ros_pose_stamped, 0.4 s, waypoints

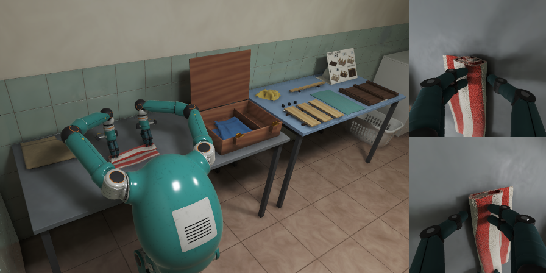R 539 -113 38, -28 0 -96, -96 2 28, 35, tips 0 -27 146, 12 26 146, -12 26 147. L 523 100 37, -29 2 -96, 96 -1 -29, 35, tips 0 26 145, 12 -26 146, -12 -26 147. Base. Camera -911 523 1153, 67 -49 -55, -55 -83 8
right_pose: {position: {x: 0.5390, y: -0.1133, z: 0.0384}, orientation: {x: 0.695, y: -0.705, z: -0.097, w: 0.101}}
right_gripper: {position: 0.0353}
right_thumb: {thumb_x: 0.0000, thumb_y: -0.0267, thumb_z: 0.1456}
right_index: {index_x: 0.0115, index_y: 0.0259, index_z: 0.1463}
right_middle: {middle_x: -0.0115, middle_y: 0.0255, middle_z: 0.1468}
left_pose: {position: {x: 0.5228, y: 0.0996, z: 0.0370}, orientation: {x: -0.703, y: -0.696, z: 0.097, w: 0.109}}
left_gripper: {position: 0.0350}
left_thumb: {thumb_x: 0.0000, thumb_y: 0.0264, thumb_z: 0.1452}
left_index: {index_x: 0.0115, index_y: -0.0255, index_z: 0.1465}
left_middle: {middle_x: -0.0115, middle_y: -0.0257, middle_z: 0.1465}
base: {forward: 0.0000, left: 0.0000, turn_left: 0.000}

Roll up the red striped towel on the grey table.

right_pose: {position: {x: 0.5394, y: -0.1132, z: 0.0274}, orientation: {x: 0.694, y: -0.705, z: -0.099, w: 0.103}}
right_thumb: {thumb_x: 0.0000, thumb_y: -0.0269, thumb_z: 0.1457}
right_index: {index_x: 0.0115, index_y: 0.0250, index_z: 0.1463}
right_middle: {middle_x: -0.0115, middle_y: 0.0261, middle_z: 0.1469}
left_pose: {position: {x: 0.5226, y: 0.0999, z: 0.0263}, orientation: {x: -0.702, y: -0.696, z: 0.101, w: 0.112}}
left_gripper: {position: 0.0352}
left_thumb: {thumb_x: 0.0000, thumb_y: 0.0268, thumb_z: 0.1452}
left_index: {index_x: 0.0115, index_y: -0.0253, index_z: 0.1465}
left_middle: {middle_x: -0.0115, middle_y: -0.0260, middle_z: 0.1464}
base: {forward: -0.0002, left: 0.0000, turn_left: 0.000}
